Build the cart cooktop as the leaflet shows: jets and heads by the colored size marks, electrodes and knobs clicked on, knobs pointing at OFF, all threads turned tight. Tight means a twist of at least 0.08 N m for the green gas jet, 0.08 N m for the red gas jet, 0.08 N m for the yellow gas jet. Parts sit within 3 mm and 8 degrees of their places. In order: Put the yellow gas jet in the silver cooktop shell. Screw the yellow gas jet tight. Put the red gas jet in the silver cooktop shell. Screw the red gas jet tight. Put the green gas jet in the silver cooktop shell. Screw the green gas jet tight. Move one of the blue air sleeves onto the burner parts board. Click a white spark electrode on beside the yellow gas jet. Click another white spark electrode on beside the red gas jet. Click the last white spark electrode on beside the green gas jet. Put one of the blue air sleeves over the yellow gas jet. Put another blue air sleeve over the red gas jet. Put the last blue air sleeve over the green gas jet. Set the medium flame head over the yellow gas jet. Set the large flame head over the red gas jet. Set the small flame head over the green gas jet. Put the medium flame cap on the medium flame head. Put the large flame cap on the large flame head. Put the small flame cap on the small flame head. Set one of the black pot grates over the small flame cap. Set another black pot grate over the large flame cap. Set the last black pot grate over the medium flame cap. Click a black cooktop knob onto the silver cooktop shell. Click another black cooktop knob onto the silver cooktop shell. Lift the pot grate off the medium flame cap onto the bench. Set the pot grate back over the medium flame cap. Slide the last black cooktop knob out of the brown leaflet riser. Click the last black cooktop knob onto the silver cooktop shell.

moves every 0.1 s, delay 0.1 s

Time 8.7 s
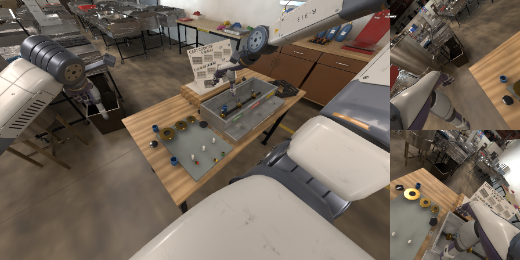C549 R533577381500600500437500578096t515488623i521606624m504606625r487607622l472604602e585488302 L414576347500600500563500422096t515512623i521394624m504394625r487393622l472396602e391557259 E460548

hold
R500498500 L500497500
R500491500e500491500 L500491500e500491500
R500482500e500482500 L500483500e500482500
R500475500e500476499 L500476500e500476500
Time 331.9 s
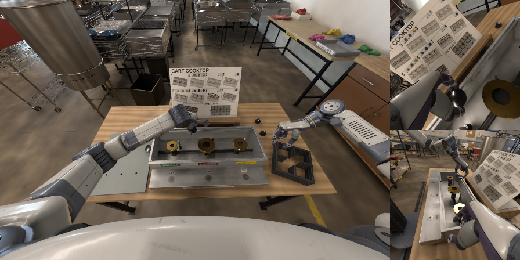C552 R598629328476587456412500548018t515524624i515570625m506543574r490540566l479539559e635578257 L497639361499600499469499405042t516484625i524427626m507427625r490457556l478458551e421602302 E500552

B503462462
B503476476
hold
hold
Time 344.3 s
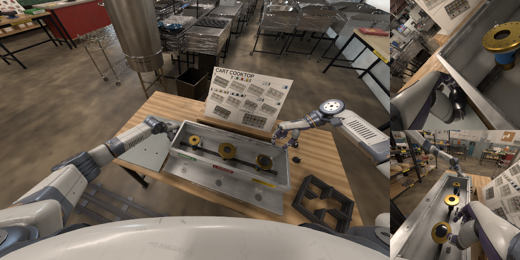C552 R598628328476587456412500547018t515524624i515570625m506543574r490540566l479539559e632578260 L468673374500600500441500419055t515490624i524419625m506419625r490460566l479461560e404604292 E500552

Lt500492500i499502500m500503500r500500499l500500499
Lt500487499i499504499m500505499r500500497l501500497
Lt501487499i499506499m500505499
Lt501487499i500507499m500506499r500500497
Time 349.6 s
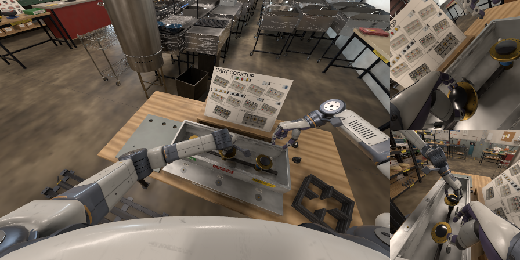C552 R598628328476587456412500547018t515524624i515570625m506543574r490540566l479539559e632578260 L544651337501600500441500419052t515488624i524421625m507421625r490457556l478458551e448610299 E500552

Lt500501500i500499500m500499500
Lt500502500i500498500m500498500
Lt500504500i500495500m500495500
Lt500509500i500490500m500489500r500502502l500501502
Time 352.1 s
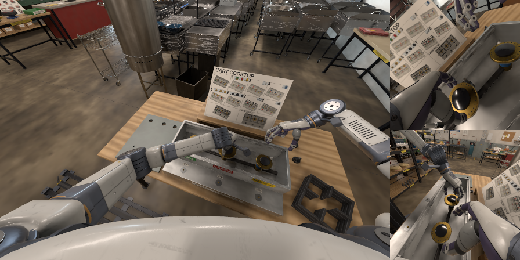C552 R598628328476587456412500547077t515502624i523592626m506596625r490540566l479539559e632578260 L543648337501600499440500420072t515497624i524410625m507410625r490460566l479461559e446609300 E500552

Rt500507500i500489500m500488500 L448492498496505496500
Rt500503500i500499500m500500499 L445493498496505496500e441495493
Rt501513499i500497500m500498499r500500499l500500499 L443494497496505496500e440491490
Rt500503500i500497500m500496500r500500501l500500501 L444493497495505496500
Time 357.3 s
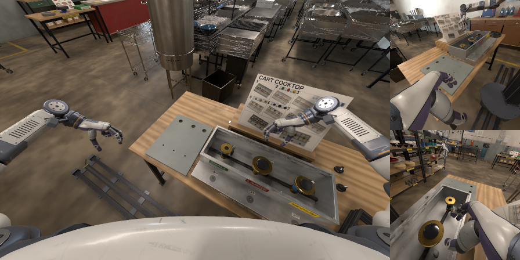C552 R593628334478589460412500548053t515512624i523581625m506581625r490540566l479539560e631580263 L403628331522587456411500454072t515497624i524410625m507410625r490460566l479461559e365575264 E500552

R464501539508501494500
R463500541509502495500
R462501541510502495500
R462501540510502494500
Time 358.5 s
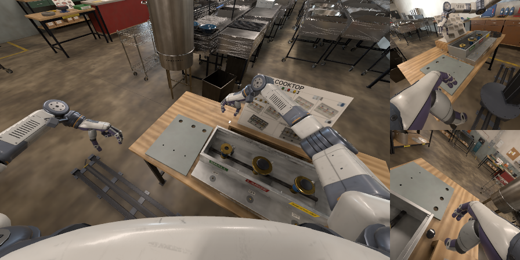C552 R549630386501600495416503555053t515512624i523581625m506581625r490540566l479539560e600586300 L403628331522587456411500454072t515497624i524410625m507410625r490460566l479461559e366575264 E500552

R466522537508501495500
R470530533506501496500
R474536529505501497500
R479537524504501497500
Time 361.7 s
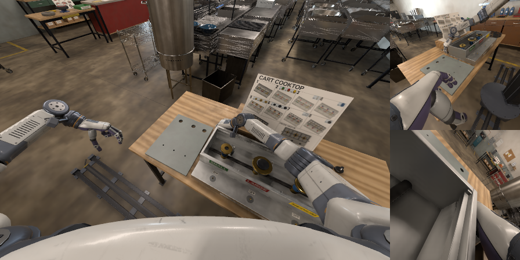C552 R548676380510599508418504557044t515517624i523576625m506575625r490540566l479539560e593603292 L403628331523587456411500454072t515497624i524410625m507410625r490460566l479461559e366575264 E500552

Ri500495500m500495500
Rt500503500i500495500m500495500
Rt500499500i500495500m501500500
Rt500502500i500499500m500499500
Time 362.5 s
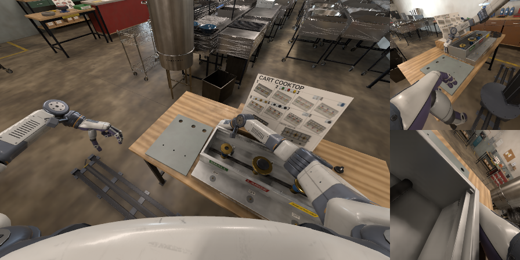C552 R548676380510599508418504557035t515521624i524570625m506570625r490540564l479539558e592603292 L403628331523587456411500454072t515497624i524410625m507410625r490460566l479461559e366575264 E500552

R500481500r500500497l501500497
R500468501t501508498
R500459500500499501500t500509498r500500497
R500452500t500511498i500495499r500500497l500500498e519481502
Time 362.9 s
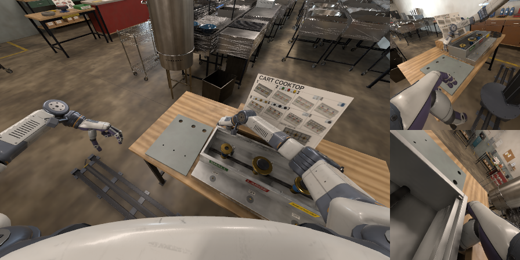C552 R548667380510599509418504557034t516521624i523570625m506570625r490540561l479539555e596601292 L403628331523587456411500454072t515497624i524410625m507410625r490460566l479461559e366575264 E500552

R500449499500500500500t500512498i500494499m500495498l500500498
R500448495r500501497l500500498
R499451487i499494499m500494498l500501498
R497465471499498500500t501511498
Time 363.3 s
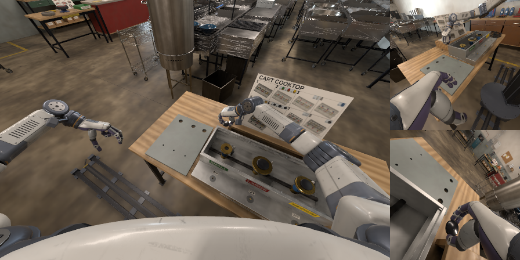C552 R548649380510599509418503557034t515521624i524570625m507570625r490540558l479539553e603594292 L403628331523587456411500454072t515497624i524410625m507410625r490460566l479461559e366575264 E500552

R496480457499497500500
R496493449500497500500r499501499l500501499
R496498447500498500500
R495500447499497500500
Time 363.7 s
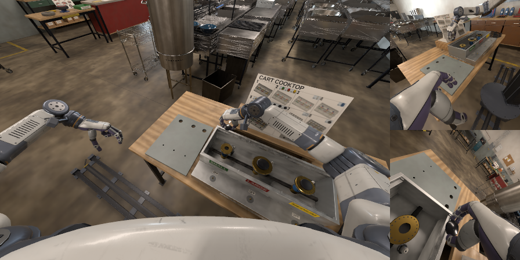C552 R547639364510599510416503555034t515521624i524570625m507570625r490541557l479541552e613591284 L403628331523587456411500454072t515497624i524410625m507410625r490460566l479461559e366575264 E500552

R495502449r500502499l500501500
R496510457499498501500
R497518467499498501500
R498521482
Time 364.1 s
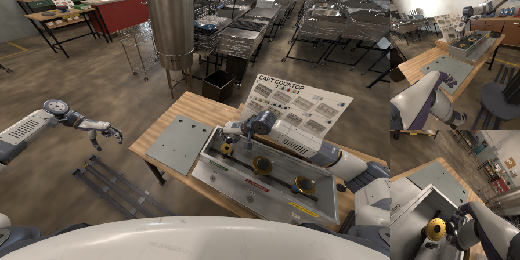C552 R544641342509599510415503552034t516521624i524570625m507570625r490543556l478542551e621590273 L403628331523587456411500454072t515497624i524410625m507410625r490460566l479461559e366575264 E500552

R499520493
R500513499
hold
R500500501
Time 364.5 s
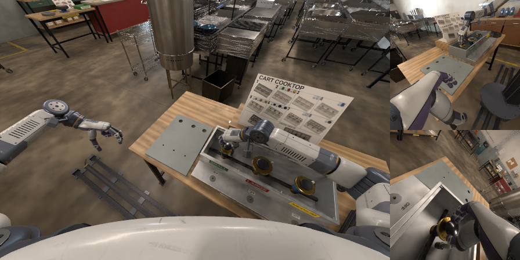C552 R544648339509599509414503551034t516521624i524570625m507570625r490543556l478542551e622592269 L403628331523587456411500454072t515497624i524410625m507410625r490460566l479461559e366575264 E500552

hold
hold
R499500501501500500500
R498501501
R498503501501500500500
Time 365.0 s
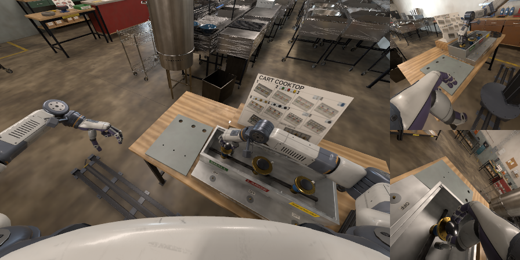C552 R544648339509599509414503551034t516521624i524570625m507570625r490543556l478542551e622593269 L403628331523587456411500454072t515497624i524410625m507410625r490460566l479461559e366575264 E500552

R499505500
R500506500
R501506500
R501505500e500499501
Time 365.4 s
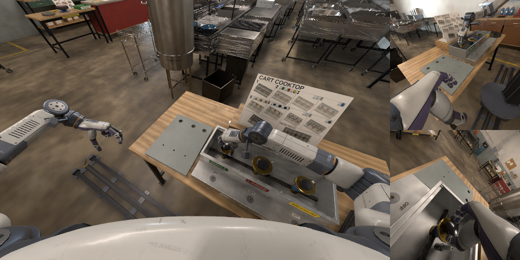C552 R543650339509599510414503551034t516521624i524570625m507570625r490543556l478542551e621594269 L403628331523587456411500454072t515497624i524410625m507410625r490460566l479461559e366575264 E500552

R500505500e500499501
R500506500
R500499500
hold
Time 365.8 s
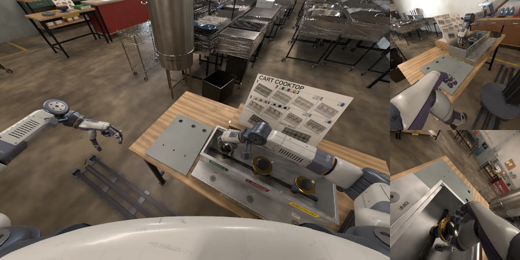C552 R543651340508599511414502551034t515521624i524569625m507569625r490543556l478542551e621593270 L403628331523587456411500454072t515497624i524410625m507410625r490460566l479461559e366575265 E500552

R501500501
hold
hold
hold
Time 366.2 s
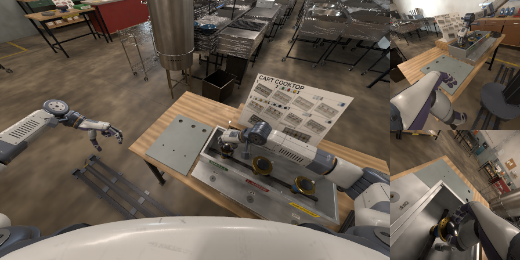C552 R543651339509599510414502551034t516521624i524569625m507569625r490543556l478542551e621593269 L403628331523587456411500454072t515497624i524410625m507410625r490460566l479461559e365575264 E500552

R501500500t501508499i499496499m500496499
Rt500502500i500499500m500499500
R500499499t500499500i500501500m500501500
Rt500497500i500504500m500504500
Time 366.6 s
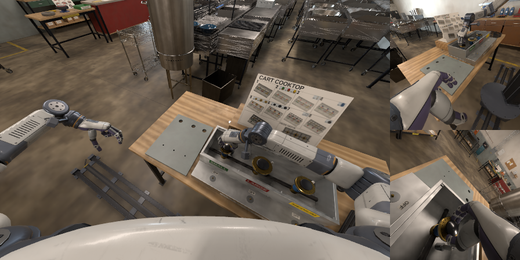C552 R544651340509599510414502551035t516520624i524570625m507570625r490543556l478542551e621593269 L403628331523587456411500454072t515497624i524410625m507410625r490460566l479461559e366575264 E500552

Rt500495500i500507500m500507500
Rt500492500i500511500m500511500r500499502l500500503
Rt500494500i500508500m500508500r500498506l501498505
Rr500498504l501497506
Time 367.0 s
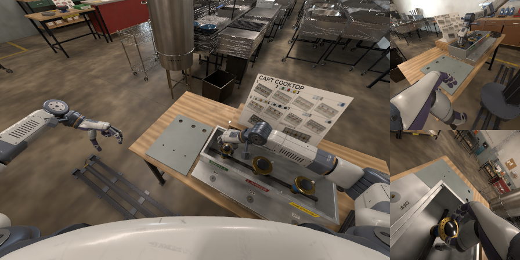C552 R544650339509599510414503551044t516516624i524575626m507575625r490543556l478542551e621593269 L403628331523587456411500454072t515497624i524410625m507410625r490460566l479461559e366575264 E500552

Rr500498506l500499503
Rr500499505l500500502
R500499500t499500500l501499502
R500495500l501499503
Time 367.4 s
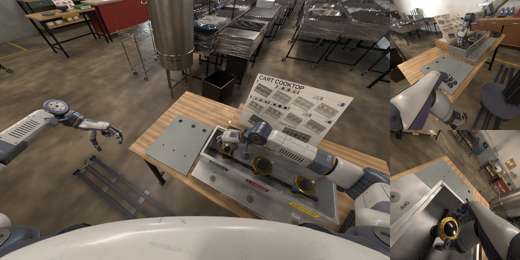C552 R544650339509599510414503551055t516512624i524581626m507581625r490540563l478540557e621593269 L403628331523587456411500454072t515497624i524410625m507410625r490460566l479461559e366575264 E500552

R500490500r500500501l500500501
R500488500t500501500r500500501l500500501
R500489500
R500493500
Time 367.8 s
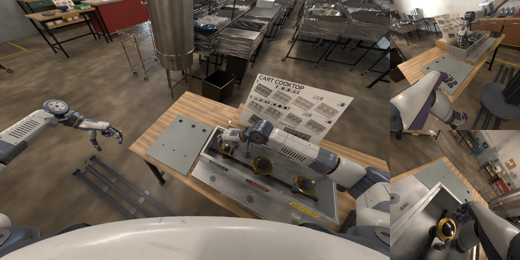C552 R544648339509599510414503551055t515512624i524581626m507581625r490540565l478539559e622592270 L403628331523587456411500454072t515497624i524410625m507410625r490460566l479461559e366575264 E500552

hold
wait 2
Li499499500m500501500
Lt500503500i497495500m499511498
Lt500509500i494490500m498534482
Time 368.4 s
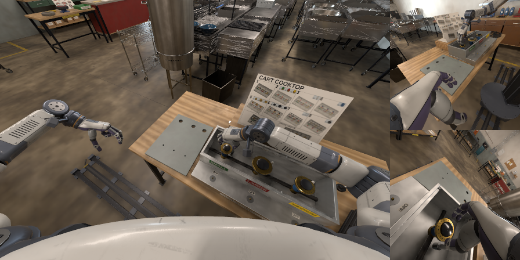C552 R544645339509599510414503551054t515512624i524581626m507581625r490540566l479539559e622591270 L403628331523587456411500454072t515497624i524410625m507410625r490460566l479461559e366575264 E500552

Lt500513499i493487499m499541463
Lt500512498i494490498m501533454
hold
hold
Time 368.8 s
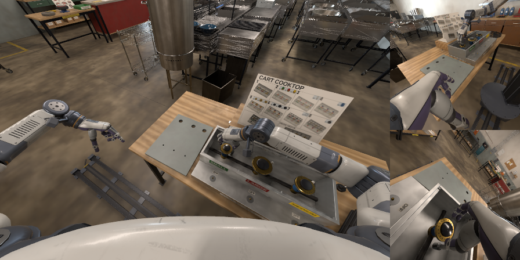C552 R544645339509599510414503551054t515512624i524581626m507581625r490540566l479539559e622591270 L403628331523587456411500454070t515509624i517395624m505453590r490460566l479461559e366575264 E500552

Lm500501495
Lm500500498
Rt500499500i500501500m500499500
Rt500494501i498508501m499489495
Rt500486501i495516501m498471479
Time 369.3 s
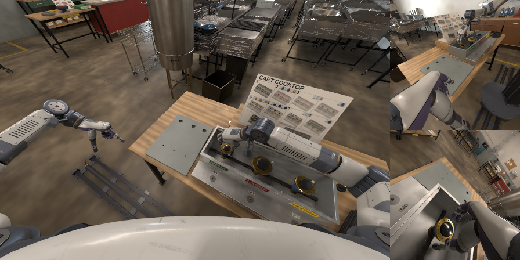C552 R544645339509599510414503551054t515512624i524581626m507581625r490540566l479539559e622591270 L403628331523587456411500454070t515512623i515399625m506457574r490460566l479461559e366575264 E500552

Rt500480499i494521499m499465460
Rt500482498i493516497m501475457
Rm501490474
Rm501497490
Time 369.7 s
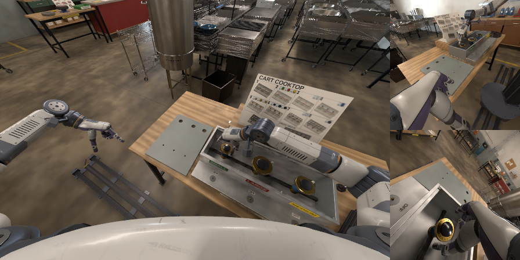C552 R544645339509599510414503551066t515493624i518603625m505545588r490540566l479539559e622591270 L403628331523587456411500454070t515512623i515399625m506457574r490460566l479461559e366575264 E500552

Rm500500495
Rt500499500
hold
R500500500500501500500 Lt500491502i499503500
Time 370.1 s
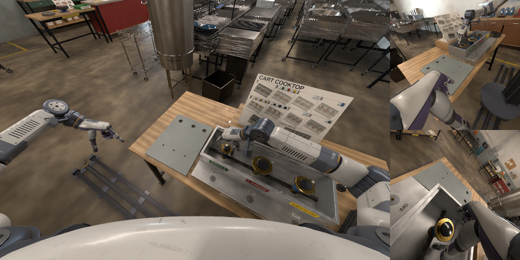C552 R544645339509599510414503551071t515488623i515605624m506543576r490540566l479539559e622591270 L403628331523587456411500454070t515512623i515399625m506457574r490460566l479461559e366575264 E500552

R500498501498505501500 L502500501t500482502i499511500
R500496501496509503500 L504500502500499500500i500510500
R501495501495513505500 L511501504501497501500t500488500
R501495501494516506500 L519502507501495501500t500489500i500508499
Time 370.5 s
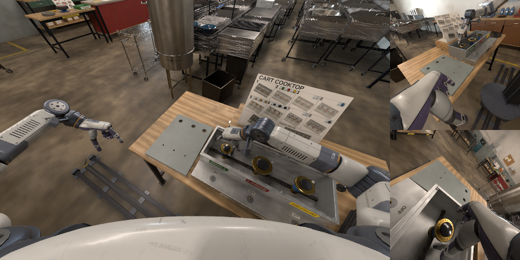C552 R544645340508599508417503555072t515488623i515605624m506544574r490540566l479539559e622592270 L403628331523587456411500454054t515501625i514407627m506457574r490460566l479461559e366575265 E500552

R501494501494517507500 L531502511502492501500t500488500i500511500
R501493501494517507500 L541503516503490502500t500488500i500511500
R502494501494517507500 L547504519503488503500t500490500i500512500
R503494501494517507500t500506501i500496501 L551505520503486503500t500491500i500511500
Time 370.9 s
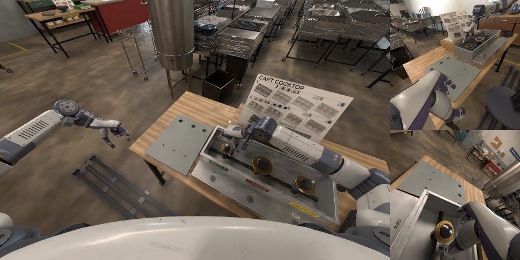C552 R544642340499600498433501574072t515488623i515605624m506544574r490540566l479539559e622593268 L416629336525588460416499445031t515485625i515420626m506457574r490460566l479461559e366577265 E500552

R503495502494517507500t500513502i500489502 L553504520503486502500t500500499i500504500
R503497501495517508500t500514501i500488501 L553504519504486502500t500499500i500504500
R504498501497517508500t500511500i500487500 L554504517504486503500t500499499i500503499e510508516
R505498500497517508500t500506500i500489500 L555505513504486503500t501493499i501508498m500500498r500500499l500500499e512508518
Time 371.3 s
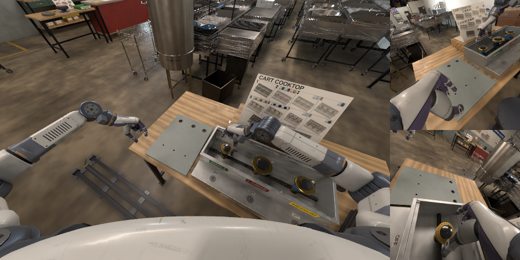C552 R544640340486599492453501588057t515498624i515595626m506544574r490540566l479539559e623593266 L437631344529591469429499430022t515479624i515428626m506457574r490460566l479461559e370581270 E500552

R505498500497517508500i500488500 L556505510503486503500t500499500i500502500m500499500r500500501l500500501
R505498501497517509500t500502498i500487500 L556505508503486503500t500497500i500504500m500500499r500500499l500500499
R504499500498517509500t500508499i500488500 L557505505503485503500t500501501i500498501m500500501r500500501l500500501
R504498500499517509500t500511500i500489500 L557505501502485504500t500495499i500504499m500500499r500500499l500500499
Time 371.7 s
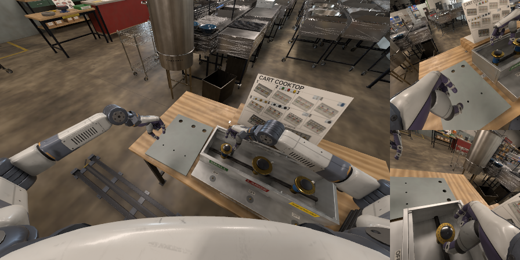C552 R546639340475596492473501596044t515504625i515583625m506544574r490540566l479539559e624595261 L457633348529593477442499419016t515476624i515433625m506456573r490460566l479461560e377586278 E500552

R505498500500517509500t500511500i500495500 L558505498502485504500t500501500i500497500m500500501r500500501l500500501
R505498500500516509500t500511500i500496500 L558504496502484504500t500501500
R504499499500514507500t500510500 L558505493502484504500
R503500500500511505500t500501500i500495499 L557505492502485504500
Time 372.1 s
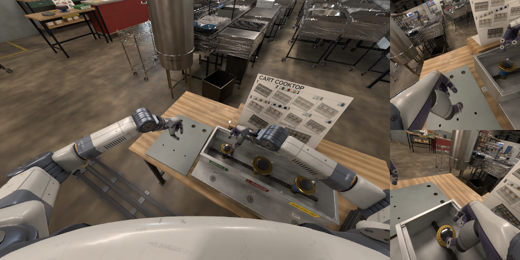C552 R547638340461592499497500600027t515515624i515571625m506543574r490540566l479539559e625597255 L481635348528595486460499408014t515474624i516433625m506457573r490460566l478461560e391596288 E500552

R501500500500507503500t500501500i500499500 L553505493502486504500e553522520
Rt500501500i500497500 L550504493502487504500e553517518
Rt501507499i501494499m500500498r500500498l500500499 L540503495501489504500
Rt501502500i500499500m500501500r500501500l501500500 L530503495501492503500
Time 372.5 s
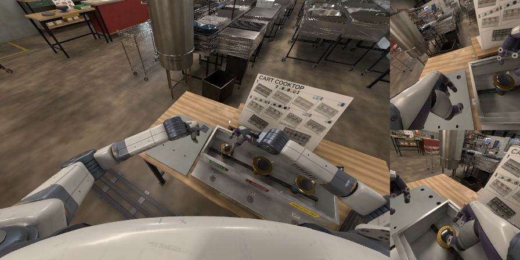C552 R547638340455589505511500599021t515520624i515569625m506543574r490540566l479539559e624598253 L504637345525597494480499402017t515476624i516431625m506457574r490460566l478461560e412606295 E500552

Rt500502500i499502500m500500501r500500501 L516502497
Rr500500501l500500501
hold
Ri500501500
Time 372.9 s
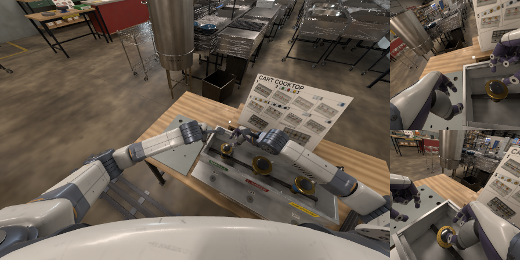C552 R547638340455589505511500599017t515524624i515568625m506543574r490540566l479539559e624599253 L514638343522597498489500401017t515476624i516431625m506457574r490460566l478461560e422608297 E500552

hold
B499498495
B496493486
B492486474
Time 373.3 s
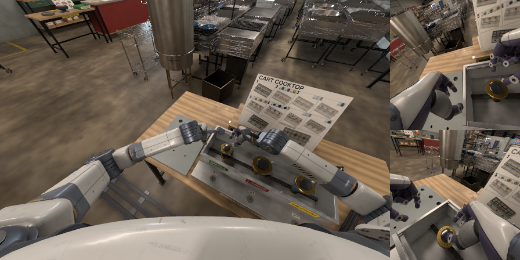C552 R548638340455589505511500599017t515524624i515569625m506543575r490540566l478539560e624598253 L514638343522597498489500401017t515476624i516431625m506457574r490460566l478461560e422608297 E500552

B489480463
B487475453
B485469444
B484463436
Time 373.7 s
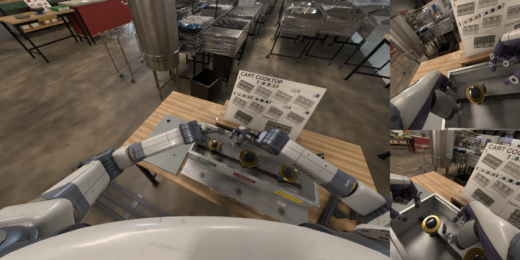C552 R548638340455589505511500599017t515524624i515569625m506543575r490540566l478539560e624598253 L514638343522597498489500401017t515476624i516431625m506457574r490460566l478461560e422608297 E500552

B483458430
B484454424
B486451419
B489449418
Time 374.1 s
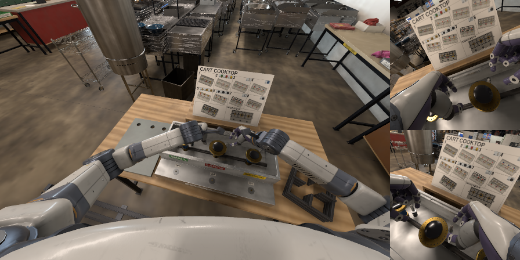C552 R548638340455589505511500599017t515524624i515569625m506543575r490540566l478539560e625598252 L514638343522597497489500401017t515476624i516431625m506457574r490460566l478461560e422608297 E500552

B492448418
B495448420
B498450422
B501454427
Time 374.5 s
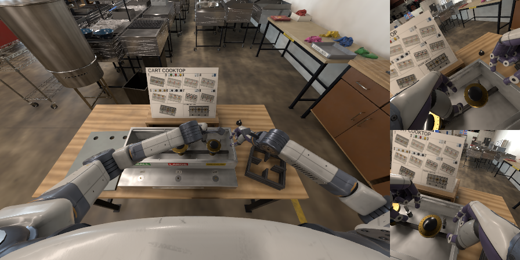C552 R548638340455589505511500599017t515524624i515569625m506543575r490540566l478539560e624598252 L514638343522598497489500401017t515476624i516431625m506457574r490460566l478461560e422608297 E500552

B504458433
B505463440
B505469449
B506475458
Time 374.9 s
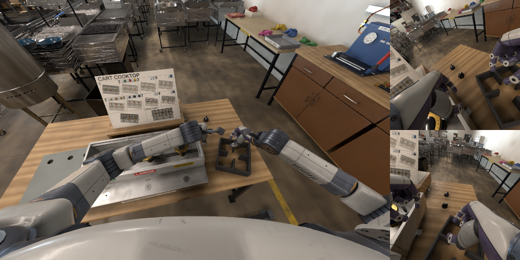C552 R547638340455589505511500599017t515524624i515569625m506543575r490540566l478539560e623598252 L514638343522598497489500401017t515476624i516431625m506457574r490460566l478461560e421608297 E500552

B505482468
B503489479
hold
hold
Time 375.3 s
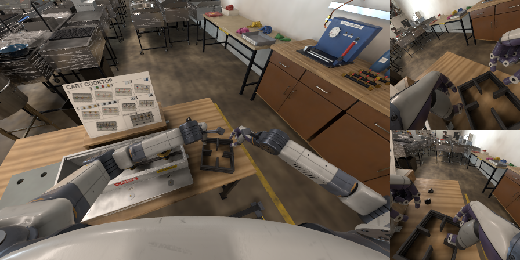C552 R547638340455589505511500599017t515524624i515569625m506543575r490540566l478539560e623598252 L514638343522598498489500401017t515476624i516431625m506457574r490460566l478461560e421608297 E500552

hold
hold
hold
hold
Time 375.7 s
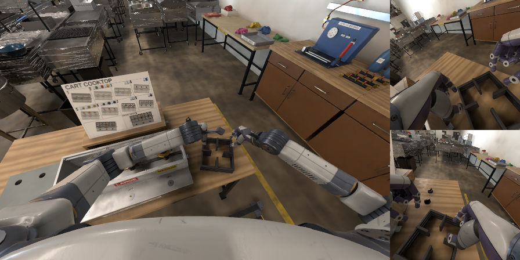C552 R548638340455589505511500599017t515524624i515569625m506543575r490540566l478539560e625599253 L514638344522597498489500401017t515476624i516431625m506457574r490460566l478461560e422608297 E500552

hold
hold
hold
hold
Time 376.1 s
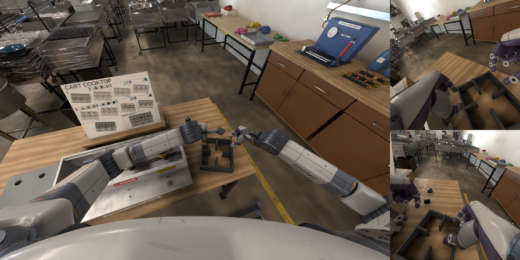C552 R547638340455589505511500599017t515524624i515569625m506543575r490540566l478539560e624598253 L514638343522597498489500401017t515476624i516431625m506457574r490460566l478461560e422608297 E500552

hold
R501504500 L501504500
R501508499 L501508500
R501516498500501500500 L501516499500501500500
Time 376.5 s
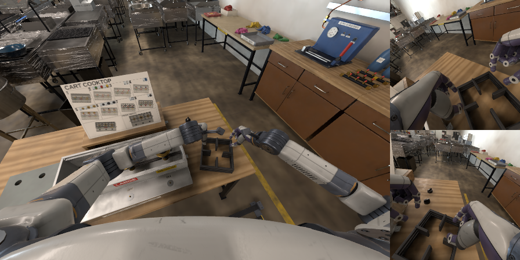C552 R548639340455589505511500599017t515524624i515569625m506543575r490540566l478539560e624599253 L514638343522597498489500401017t515476624i516431625m506457574r490460566l478461560e422609297 E500552

R502522498 L502522499
R503528497500502500500 L503528499500502500500
R504530497500502500500 L504529500
R502526497 L503525500500502500500
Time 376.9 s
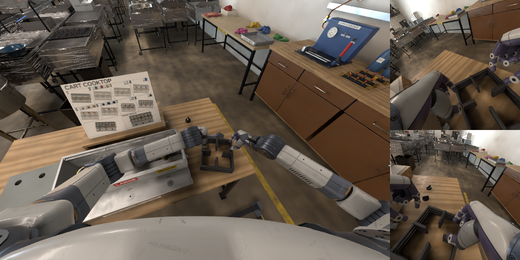C552 R549647340455589506512500599017t515524624i515569625m506543575r490540566l478539560e623601250 L515647343522597497487500401017t515476624i516431625m506457574r490460566l478461560e422611294 E500552

R501518498500501500500 L502518499
R501509499 L501509500
hold
hold
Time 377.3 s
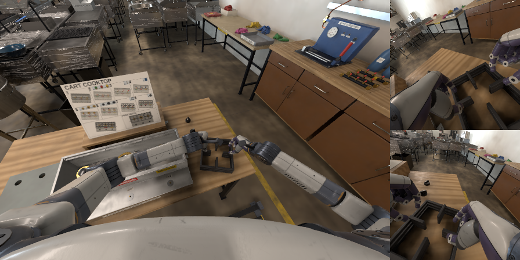C552 R549655339455589506514500599017t515524624i515569625m506543575r490540566l478539560e621604248 L516654343522597497485500401017t515476624i516431625m506457574r490460566l478461560e423614292 E500552

hold
R500508500 L499508500500499500500e499500499
R500516500500499500500 L499517499e500503497
R500522500 L500522499500499500500e501506494
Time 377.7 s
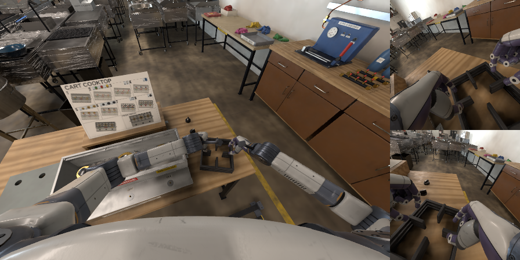C552 R549656339455589506514500599017t515524624i515569625m506543575r490540566l478539560e621605247 L516656343522597497486500401017t515476624i516431625m506457574r490460566l478461560e423614292 E500552

R501521501t500505500i500496500 L500522500t500496500i499503500e503506494
R501520500 L500520500e503505494
R500517500t500505500i500496500 L500517500t500496500i500504500e502504495
R500510500t500504500i500495500 L500510500t500496500i500504500e501503497
